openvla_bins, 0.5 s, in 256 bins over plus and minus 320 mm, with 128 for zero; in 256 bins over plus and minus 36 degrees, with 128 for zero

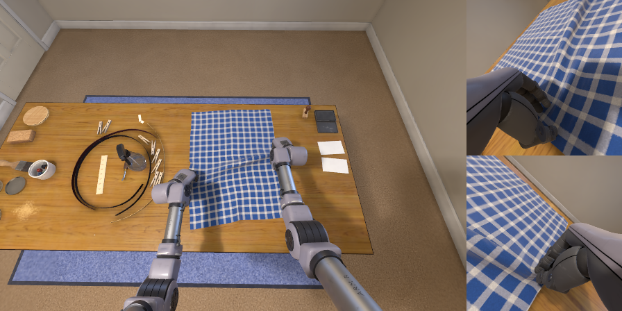R 205 -16 952, 0 39 92, -17 -91 38, 0, tips 13 40 124, 21 50 126, 5 51 125, -11 47 122, -28 49 109. L -196 136 919, 0 40 91, -41 83 -37, 31, tips 15 -25 125, 23 -71 126, 5 -71 125, -13 -71 122, -33 -71 109. Base. Head 0 66. Camera 910, 0 -41 -91

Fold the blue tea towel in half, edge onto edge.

128 128 128 128 128 128 0 128 128 128 128 128 128 128 128 128 128 128 128 128 128 128 128 125 125 128 128 128 117 128 131 128 128 126 128 128 126 128 128 126 128 128 126 128 128 128 128 128 128
